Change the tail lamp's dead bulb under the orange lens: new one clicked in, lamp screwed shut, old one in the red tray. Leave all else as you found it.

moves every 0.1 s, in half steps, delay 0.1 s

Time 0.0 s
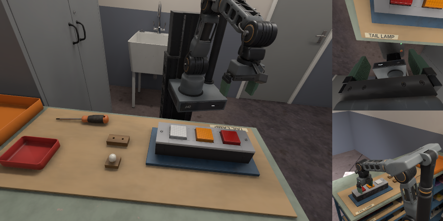C536 R569567381501600501402501480094e552503462

hold
R500496500
R500486500e500486500
R500472500e500470500
R500460500e500460500
R500450500e500458502
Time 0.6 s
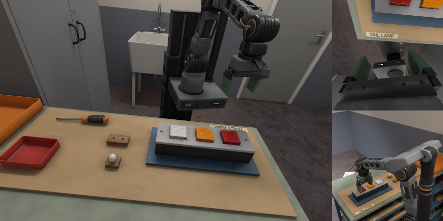C536 R569562381501600500402501480094e552499462

R500448500e500458502
R500456500e500460500
R500462500e500460500
R500462500e500460500
R500462500e500460500
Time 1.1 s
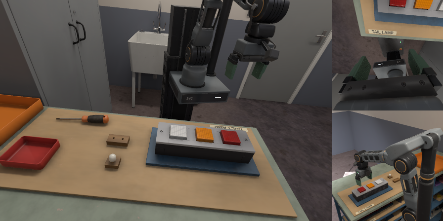C536 R569550381501600501402501480094e552488462

R500458500e500460500
R500460500e500460500
R500462500e500460500
R500462500e500460500
R500464500e500460498
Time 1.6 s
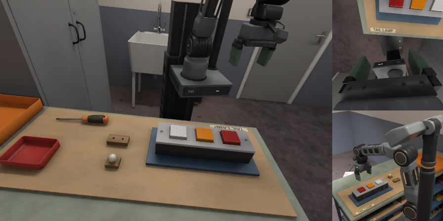C536 R569539381501600501402501480094e552477462

R500472500e500460498
Re500476498
hold
hold
hold
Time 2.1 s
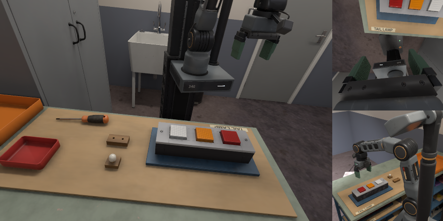C536 R569534381501600501402501480094e552469462

hold
hold
B499500497
B498500491
B496500482
B494500473
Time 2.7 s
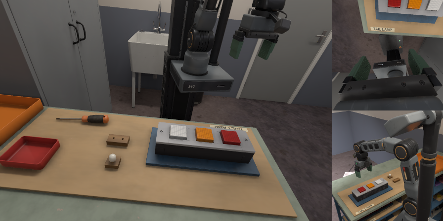C536 R567534381501600501402501482094e551470462

R498498500 B492500466
B490500459
R498500500 B488501452
R498500500 B486501446
B485501441
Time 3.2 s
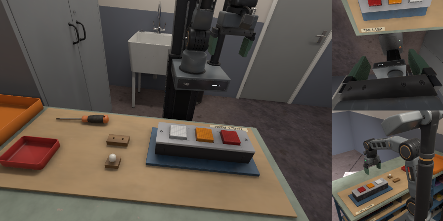C536 R549534384501600500400501497094e546470466

B484501436
B483501431
B482501427
B481501422
B481502420
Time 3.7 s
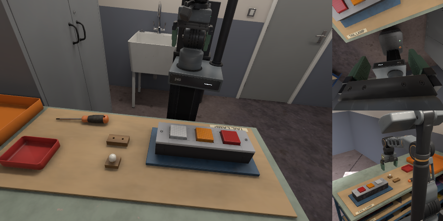C536 R520534396501600500403501523094e539470476

R498500500 B480502418
B480502419
B480502419
B480502418
B480502419
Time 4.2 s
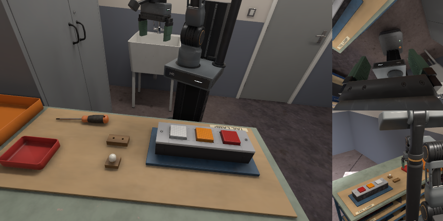C536 R490534420501600500414501552094e533470490

B480502422
B481502425
B482502429
B483502432
B485501437
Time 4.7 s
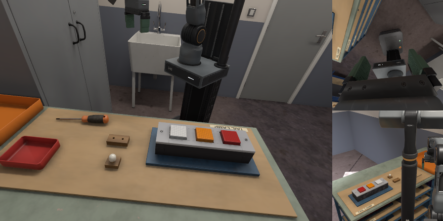C536 R470534450501600500433501574094e532470504

B486501444
R502500498 B487501449
B489501454
B491501462
R497500496 B493501469
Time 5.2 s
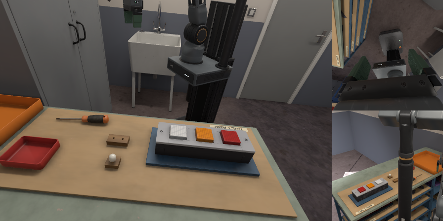C536 R463534473501600499449501586094e534470515

R500500498 B494501476
B496501484
B498501491
R500500498 B501501500
B506501508
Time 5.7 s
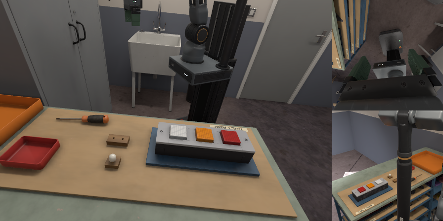C536 R461534480501600499455501589094e535470518

B511501518
B516501526
B520501534
B525502542
R500500498 B529502549
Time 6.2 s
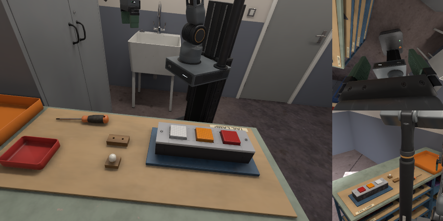C536 R460534465501600499446501584094e530470512

B533502555
B535502560
R502500500 B539503568
B541503572
B542503574
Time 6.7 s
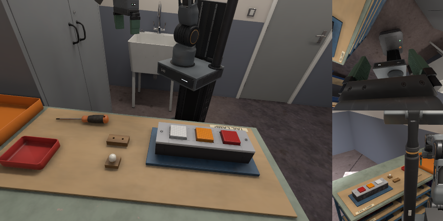C536 R464534431501600500427501568094e521470495

R500500500 B543503575
B543503578
B542503577
B543503577
B542503574
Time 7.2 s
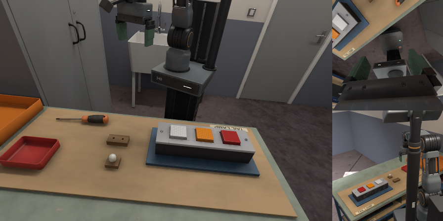C536 R480534392501600500410501543094e515470470

B539503570
B536503565
B533502558
B529502550
B525502543
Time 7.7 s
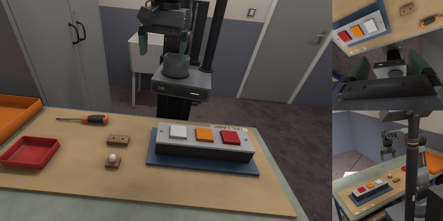C536 R502534363501600500402501518094e516470447

B522501537
B517501527
R498500500 B511501519
B506501511
R498498502
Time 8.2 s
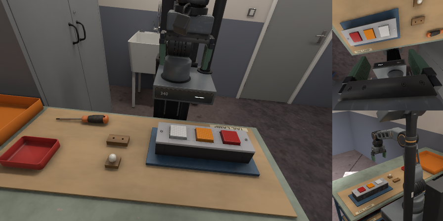C536 R514534352501600500400501507094e518470435

hold
R498500500
hold
hold
R487510506502496502466 B500500500
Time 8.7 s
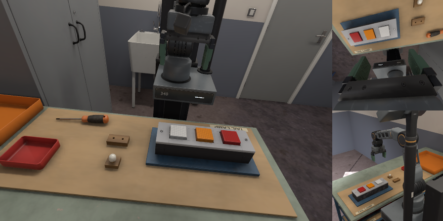C536 R514534352501600500400501507094e519470435

R469524512507490505500
R450540521512480512500
R435552527519472518500
R424558531523464523500
R420560532526458525500
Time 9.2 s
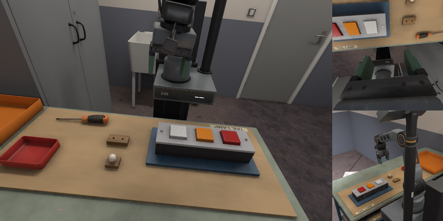C536 R502544357490599511401491489071e517470433

R420560532530454528500
R418560532533450532500
R417560530533446532500
R417558530533446534500
R419556530533446534500
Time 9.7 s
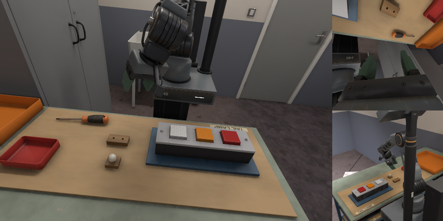C536 R479560365456586525422477442060e515473425

R419558528535444533500
R421558525533446532500
R419560526533448532500
R420558523530450530500
R422558523528454528500
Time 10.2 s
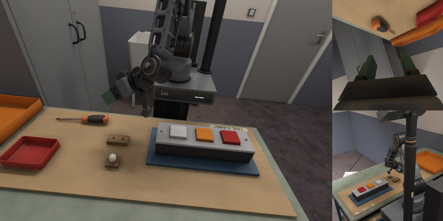C536 R457576373422560517467484407060e510478415

R428558522521460523500
R432556522519466518500
R448542517514478512500
R463530513507486509500
R482514504503492506500
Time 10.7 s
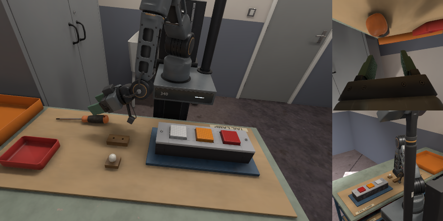C536 R439590378410544501498500400060e497488405

hold
R500500500
hold
R498504500
R494522499
R490542497500498500500
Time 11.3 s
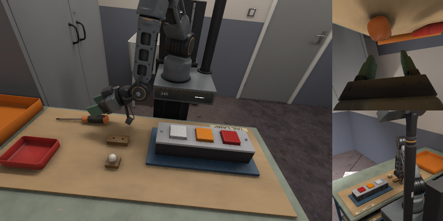C536 R438591379409542500501500400060e495490404

R490548497
R492542499
R496530499
R500520498
R500514500
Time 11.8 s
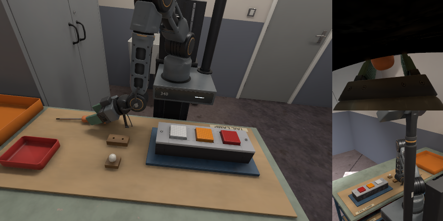C536 R435602378409542499501500400060e490499397

R500512500
R500508500
hold
hold
R500500500500500500460
R500500500500500500460
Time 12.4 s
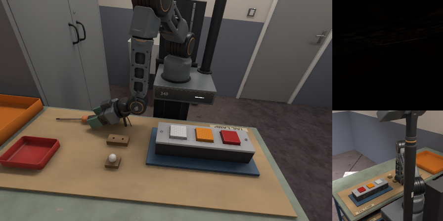C536 R435605378409542499501500400060e489501396

R500500500500500500460
hold
hold
R500500500500500500460
R500500500500500500460
hold
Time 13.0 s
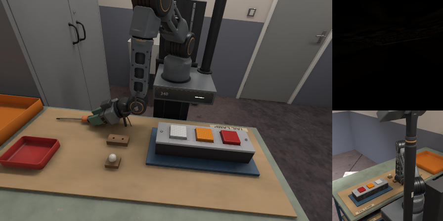C536 R435605378409542499501500400033e489501396

hold
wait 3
R500474500
R504448499500500498500
R522430497499500492500
R543422492500504486500
